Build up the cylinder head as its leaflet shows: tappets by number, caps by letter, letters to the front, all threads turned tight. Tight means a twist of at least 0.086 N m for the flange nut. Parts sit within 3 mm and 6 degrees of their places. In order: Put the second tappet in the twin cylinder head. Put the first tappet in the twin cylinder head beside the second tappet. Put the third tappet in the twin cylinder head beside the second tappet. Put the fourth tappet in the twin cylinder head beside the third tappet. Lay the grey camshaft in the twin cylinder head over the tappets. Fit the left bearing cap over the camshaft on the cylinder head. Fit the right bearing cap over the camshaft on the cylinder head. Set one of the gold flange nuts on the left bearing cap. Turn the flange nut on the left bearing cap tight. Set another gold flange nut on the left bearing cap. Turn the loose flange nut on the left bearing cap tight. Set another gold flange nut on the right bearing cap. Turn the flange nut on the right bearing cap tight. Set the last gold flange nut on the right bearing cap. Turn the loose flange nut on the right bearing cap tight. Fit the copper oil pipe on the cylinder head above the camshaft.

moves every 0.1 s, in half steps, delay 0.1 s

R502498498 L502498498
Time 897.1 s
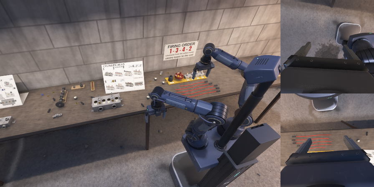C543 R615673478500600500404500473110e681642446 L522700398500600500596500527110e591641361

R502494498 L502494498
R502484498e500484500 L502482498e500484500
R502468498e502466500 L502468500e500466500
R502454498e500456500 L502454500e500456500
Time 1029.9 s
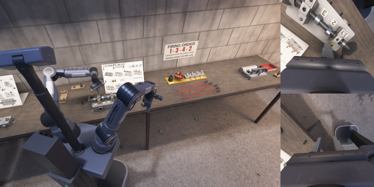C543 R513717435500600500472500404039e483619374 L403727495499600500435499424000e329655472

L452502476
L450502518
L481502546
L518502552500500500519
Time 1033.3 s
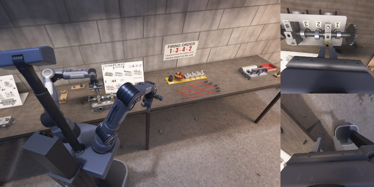C543 R513717435500600500472500404039e483618374 L399729494500600500402500482012e324660473

L498498498500498500500
L500498498500500500500
L500498498500508500500
L500498498500512500500
L500498498500510500500
hold
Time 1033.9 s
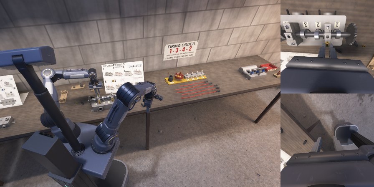C543 R513717435500600500472500404039e483618374 L399729494500600500401500486012e325660473

hold
L498498498500502500510
L498498498500502500509
hold
hold
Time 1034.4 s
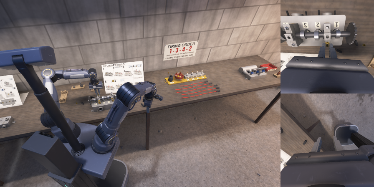C543 R513717435500600500472500404039e483618374 L399729494500600500401500488022e325660473

hold
hold
L500494500
L500480498
L498464498
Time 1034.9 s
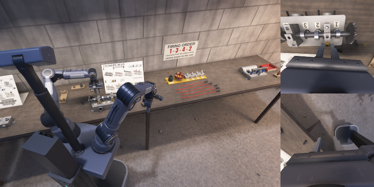C543 R513717435500600500472500404039e483618374 L399728494499600500401499488021e325660473

L496448500500498500500e497482490
L488448501500492500509e491482487
L473464503500482500500e480484484
L455486507498468500500
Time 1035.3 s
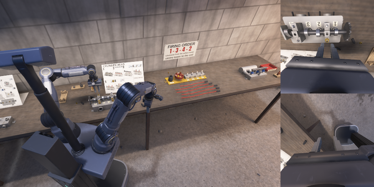C543 R513717435500600500472500404039e483618374 L399719494500600500401499486021e324656471

L434500510496454498500
L418508513498442498500
L406510513498436498500
L406510513496434498500e443488455
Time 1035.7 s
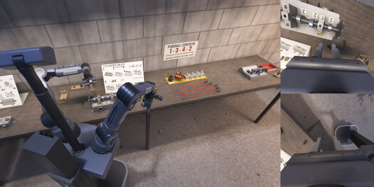C543 R513717435500600500472500404039e483618374 L386718496501600498411500455030e314652465

L406510515496432498500e447490456
L405508517496432498500e453486452
L403508517498432498500e457486451
L403510517498432498500
